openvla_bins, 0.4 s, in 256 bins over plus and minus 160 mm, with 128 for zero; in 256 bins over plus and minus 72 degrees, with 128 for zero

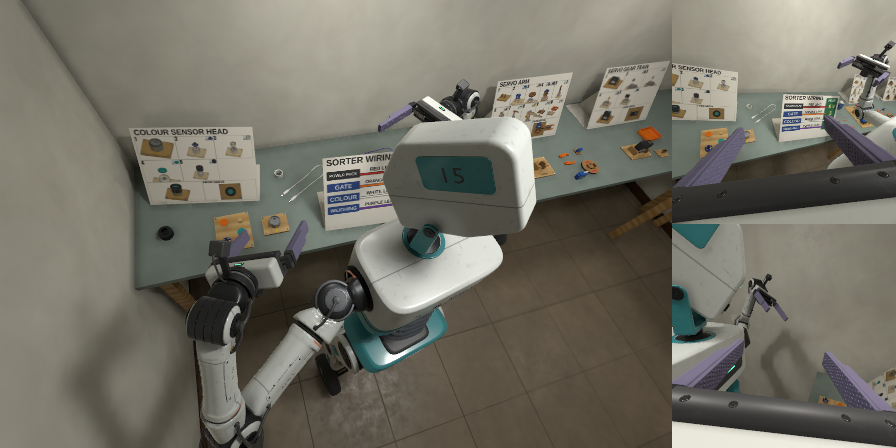R 170 -218 872, -78 54 -32, -62 -66 41, 128. L -133 19 704, 17 -47 87, 95 -15 -26, 128. Base. Camera 1165, 10 -49 -86

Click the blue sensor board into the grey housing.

127 128 128 128 128 128 255 128 129 128 128 128 128 255 137 128 126
